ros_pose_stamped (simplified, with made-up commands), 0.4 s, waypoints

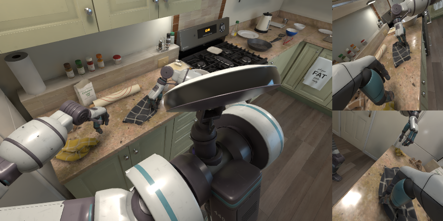R 668 -211 953, 0 -1 -100, -5 100 -1, 0, tips 22 46 154, 30 64 155, 6 57 153. L 601 175 1059, 1 0 -100, -71 71 -1, 38, tips 21 -29 153, 30 -87 155, 6 -87 154. Base. Camera -66 287 1796, 55 -45 -71, -60 -80 4
right_pose: {position: {x: 0.6676, y: -0.2112, z: 0.9525}, orientation: {x: 0.026, y: -1.000, z: 0.004, w: 0.000}}
right_gripper: {position: 0.0000}
right_thumb: {thumb_x: 0.0217, thumb_y: 0.0465, thumb_z: 0.1542}
right_index: {index_x: 0.0303, index_y: 0.0639, index_z: 0.1553}
right_middle: {middle_x: 0.0057, middle_y: 0.0567, middle_z: 0.1527}
left_pose: {position: {x: 0.6013, y: 0.1751, z: 1.0585}, orientation: {x: -0.381, y: 0.924, z: -0.002, w: 0.005}}
left_gripper: {position: 0.0378}
left_thumb: {thumb_x: 0.0214, thumb_y: -0.0288, thumb_z: 0.1533}
left_index: {index_x: 0.0297, index_y: -0.0870, index_z: 0.1546}
left_middle: {middle_x: 0.0055, middle_y: -0.0870, middle_z: 0.1543}
base: {forward: 0.0000, left: 0.0000, turn_left: 0.000}

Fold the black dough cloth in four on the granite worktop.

right_pose: {position: {x: 0.6696, y: -0.2027, z: 0.9850}, orientation: {x: 0.026, y: -1.000, z: 0.004, w: 0.000}}
right_thumb: {thumb_x: 0.0261, thumb_y: 0.0856, thumb_z: 0.1368}
right_index: {index_x: 0.0281, index_y: 0.0366, index_z: 0.1425}
right_middle: {middle_x: 0.0071, middle_y: 0.0494, middle_z: 0.1480}
left_pose: {position: {x: 0.6011, y: 0.1751, z: 1.0580}, orientation: {x: -0.381, y: 0.924, z: -0.002, w: 0.004}}
left_gripper: {position: 0.0376}
left_thumb: {thumb_x: 0.0213, thumb_y: -0.0290, thumb_z: 0.1533}
left_index: {index_x: 0.0297, index_y: -0.0868, index_z: 0.1545}
left_middle: {middle_x: 0.0056, middle_y: -0.0871, middle_z: 0.1542}
base: {forward: 0.0000, left: -0.0001, turn_left: 0.000}
